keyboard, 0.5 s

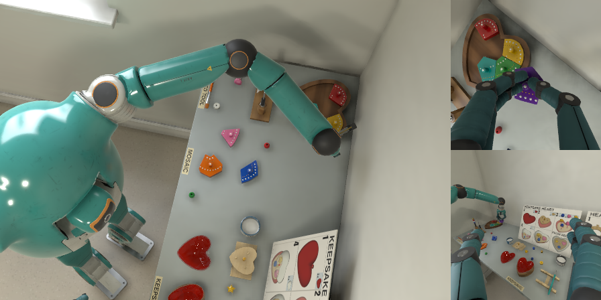R -250 1214 62, 92 7 38, 38 1 -93, 126, tips 0 -75 146, 12 74 147, -12 74 147. L 330 1498 615, 23 89 39, 45 26 -85, 3, tips 0 12 145, 12 -6 146, -12 -12 147. Base. Camera 1592, 2 93 36, 100 -2 0

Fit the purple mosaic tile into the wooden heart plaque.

L> a10 r2 w81 i1 e39 x3 thumb 0 -4 -2 index 0 4 -2 middle 0 3 -1
